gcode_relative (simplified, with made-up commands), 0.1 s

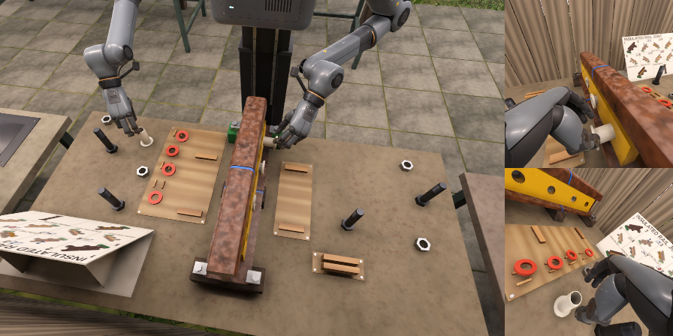R 320 -411 105, 0 0 -100, 91 42 0, 48, tips 17 15 124, 26 79 125, 6 79 125, -13 40 67. L 333 96 153, 4 -54 -84, -100 -4 -1, 29, tips 17 -23 123, 25 -68 125, 6 -69 124, -13 -40 67. Base. Camera 840 87 795, -51 -8 -86, -15 99 0

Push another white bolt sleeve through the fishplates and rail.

T1 G91 G1 X0.0 Y0.0 Z0.0 A0.0 B0.0 C0.0 S48.2
T2 G91 G1 X-1.0 Y7.5 Z-3.9 A-1.9 B-0.1 C1.7 S21.7
T2 M100 (thumb) 0.0 -0.9 0.0
